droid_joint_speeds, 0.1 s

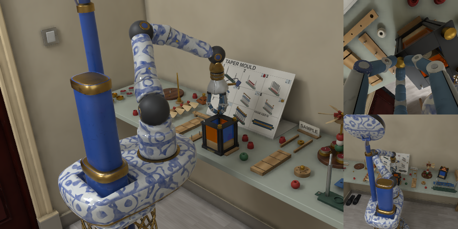R joints -67 48 -75 116 54 62 119, 456 80 148, 0 0 -100, -90 -44 0, 12, tips 0 -16 146, 13 7 147, -11 6 146. Torso joints 532. Base. Camera -680 -1077 891, 55 72 -42, 77 -63 -8

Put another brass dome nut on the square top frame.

[-0.11, 0.34, -0.28, 0.01, 0.30, 0.29, 2.03, 1.00, 0.000, 0.000, 0.000, 0.000, 0.000, 0.000, 0.000, 0.000, 0.000, 0.000, 0.000, 0.000, 0.00]
